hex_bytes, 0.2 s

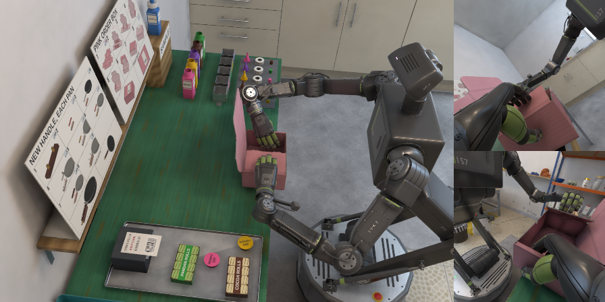R 220 1330 1337, 48 87 -9, 10 -16 -98, 9, tips 16 33 125, 21 57 125, 4 58 125, -13 52 122, -29 55 109. L 178 1264 1120, 8 67 74, -8 74 -66, 64, tips 15 -7 124, 21 -86 125, 4 -86 125, -13 -87 121, -28 -89 109. Base. Camera 2160, 1 72 69, 100 -2 0

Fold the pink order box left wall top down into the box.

800800800800800800EDE8008008008008008008008008008008008008008008007FE7FC86165680A80C545800800800800800800800800800800800800800800800800800800
